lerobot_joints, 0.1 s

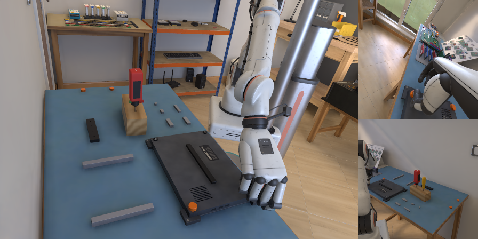R joints -82 19 101 24 34 -59, 71 645 833, 0 0 -100, -31 95 0, 11, tips 25 44 153, 25 91 157, 9 61 105, -14 57 94, -30 55 85. Torso joints 356. Base. Camera 294 1148 1345, 3 -85 -52, -99 -11 13
{"j1.pos": -82.0, "j2.pos": 19.1, "j3.pos": 101.2, "j4.pos": 24.2, "j5.pos": 34.0, "j6.pos": -59.1, "grip.pos": 8, "thumb_x.pos": 24.7, "thumb_y.pos": 43.7, "thumb_z.pos": 153.1, "index_x.pos": 24.7, "index_y.pos": 91.4, "index_z.pos": 156.5, "middle_x.pos": 8.7, "middle_y.pos": 61.5, "middle_z.pos": 105.3, "ring_x.pos": -14.0, "ring_y.pos": 57.4, "ring_z.pos": 93.8, "little_x.pos": -30.2, "little_y.pos": 55.3, "little_z.pos": 84.5, "t1.pos": 355.9, "forward.pos": 0.0, "left.pos": 0.0, "turn_left.pos": 0.0}

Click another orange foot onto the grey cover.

{"j1.pos": -82.0, "j2.pos": 19.7, "j3.pos": 101.8, "j4.pos": 25.9, "j5.pos": 32.8, "j6.pos": -60.3, "grip.pos": 10, "thumb_x.pos": 24.7, "thumb_y.pos": 41.7, "thumb_z.pos": 156.1, "index_x.pos": 24.4, "index_y.pos": 90.5, "index_z.pos": 156.4, "middle_x.pos": 9.2, "middle_y.pos": 62.5, "middle_z.pos": 104.9, "ring_x.pos": -14.1, "ring_y.pos": 58.0, "ring_z.pos": 93.0, "little_x.pos": -29.7, "little_y.pos": 55.4, "little_z.pos": 84.5, "t1.pos": 355.5, "forward.pos": -0.1, "left.pos": 0.2, "turn_left.pos": 0.0}
